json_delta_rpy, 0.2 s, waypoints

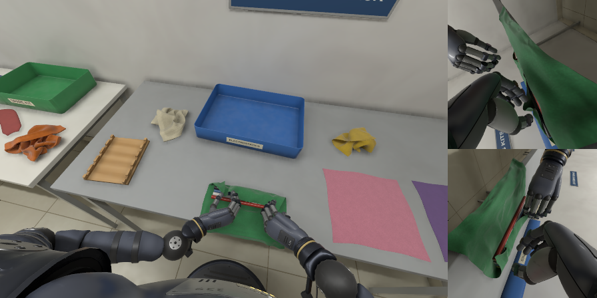R 340 -121 66, 81 -11 -57, 13 99 0, 24, tips 15 28 124, 21 66 126, 4 66 125, -13 67 122, -28 68 109. L 377 48 40, 97 -4 -22, 4 100 0, 23, tips 15 -28 125, 21 -66 126, 4 -66 125, -13 -66 122, -28 -68 109. Base. Head 10 52. Camera 124 13 641, 60 11 -79, 17 -98 0

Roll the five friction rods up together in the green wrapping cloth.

{"right": {"position": {"x": 0.0, "y": 0.1, "z": 0.0}, "grip": 0.24, "thumb": {"thumb_x": 0.0, "thumb_y": -0.2, "thumb_z": 0.0}, "index": {"index_x": 0.0, "index_y": -0.3, "index_z": 0.0}, "middle": {"middle_x": 0.0, "middle_y": 0.1, "middle_z": 0.0}, "ring": {"ring_x": 0.0, "ring_y": 0.1, "ring_z": 0.0}, "little": {"little_x": 0.1, "little_y": 0.2, "little_z": 0.0}}, "left": {"position": {"x": -11.5, "y": 3.0, "z": 3.5}, "rotation": {"roll": -0.1, "pitch": 3.9, "yaw": 0.0}, "grip": 0.25, "thumb": {"thumb_x": 0.0, "thumb_y": 0.5, "thumb_z": -0.4}, "index": {"index_x": 0.0, "index_y": 0.0, "index_z": -0.5}, "middle": {"middle_x": 0.0, "middle_y": -1.0, "middle_z": 0.0}, "ring": {"ring_x": 0.0, "ring_y": -0.1, "ring_z": 0.0}, "little": {"little_x": 0.0, "little_y": -0.5, "little_z": 0.0}}, "base": {"forward": 0.1, "left": 0.0, "turn_left": 0.0}, "head": {"pan": 0.1, "tilt": 0.0}}
